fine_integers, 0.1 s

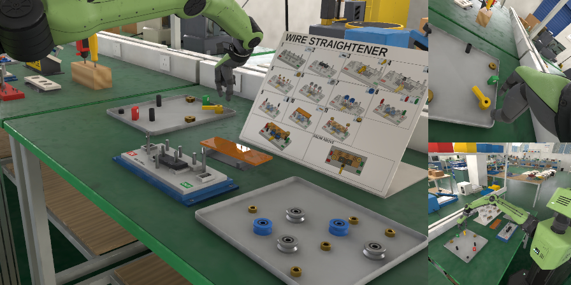R 473 -620 59, 0 0 -100, 96 28 0, 21, tips 15 22 124, 15 72 126, 6 44 74, -10 41 66. Base. Camera -881 -400 423, 93 -13 -35, -14 -99 1
47304,-61953,5940,18816,25150,43,2120,1512,2185,12397,1500,7221,12553,632,4389,7416,-1008,4051,6595,0,0,0

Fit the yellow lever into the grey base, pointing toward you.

46772,-60522,4416,19255,25272,519,2145,1506,2175,12412,1433,7242,12568,627,4395,7433,-1007,4061,6612,0,0,-1
